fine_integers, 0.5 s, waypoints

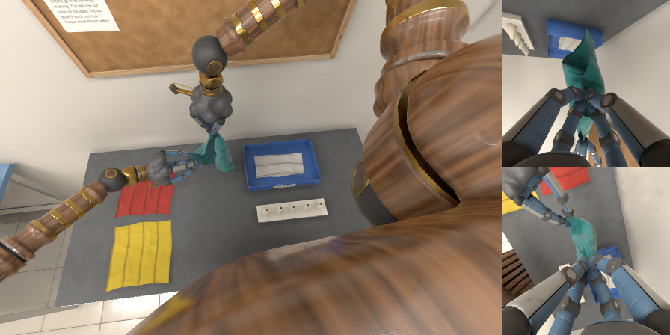R 550 -116 1242, 7 12 -99, 10 -99 -11, 1, tips 0 -7 182, 11 4 180, 2 14 183, -8 2 183. L 555 -9 1079, 3 -92 -40, 70 30 -65, 0, tips 0 9 182, 13 -3 180, 1 -10 182, -11 0 181. Base. Head -28 64. Camera 92 -28 1861, 38 -20 -90, -46 -89 0
54966,-11637,124234,-30179,-1440,-1135,124,0,-731,18249,1125,382,17990,205,1353,18273,-846,220,18285,55515,-906,107928,8548,21507,-13954,0,0,893,18171,1326,-281,18003,144,-979,18196,-1101,42,18146,0,0,0,-4804,11188

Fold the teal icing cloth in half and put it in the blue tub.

51877,-14175,122727,-29632,-3174,-1538,0,0,2145,16521,-2131,24,15692,23,-2490,15596,3017,-15,15745,55000,849,110265,12100,23091,-12161,0,0,-1831,16454,-1943,-16,15753,-4,2561,15743,2334,19,15625,2,-3,0,-4804,11189
